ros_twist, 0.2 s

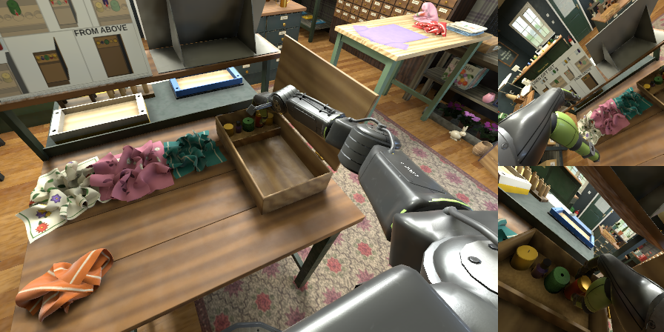R 735 -367 82, 27 -5 -96, 96 -1 27, 25, tips 15 26 124, 24 65 125, 6 67 125, -10 42 56, -22 42 51. L 553 64 557, 0 0 -100, -100 0 0, 96, tips 15 12 123, 21 -106 124, 4 -106 125, -13 -107 122, -28 -104 102. Base. Head -25 48. Camera 97 -21 607, 60 -29 -74, -42 -91 1

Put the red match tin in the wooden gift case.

right_twist: {linear: {x: 0.001, y: 0.002, z: -0.028}, angular: {x: 0.00, y: 0.00, z: 0.00}}
right_gripper: {position: 0.010}
right_thumb: {thumb_x: 0.000, thumb_y: 0.000, thumb_z: 0.000}
right_index: {index_x: 0.000, index_y: 0.000, index_z: 0.000}
right_middle: {middle_x: 0.000, middle_y: 0.000, middle_z: 0.000}
right_ring: {ring_x: 0.000, ring_y: 0.000, ring_z: 0.000}
right_little: {little_x: 0.000, little_y: 0.000, little_z: 0.000}
left_twist: {linear: {x: 0.000, y: 0.000, z: 0.000}, angular: {x: 0.00, y: 0.00, z: 0.00}}
left_gripper: {position: 0.096}
left_thumb: {thumb_x: 0.000, thumb_y: 0.000, thumb_z: 0.000}
left_index: {index_x: 0.000, index_y: 0.000, index_z: 0.000}
left_middle: {middle_x: 0.000, middle_y: 0.000, middle_z: 0.000}
left_ring: {ring_x: 0.000, ring_y: 0.000, ring_z: 0.000}
left_little: {little_x: 0.000, little_y: 0.000, little_z: 0.000}
cmd_vel: {linear: {x: 0.000, y: 0.000}, angular: {z: 0.00}}
head: {pan: 0.00, tilt: 0.00}
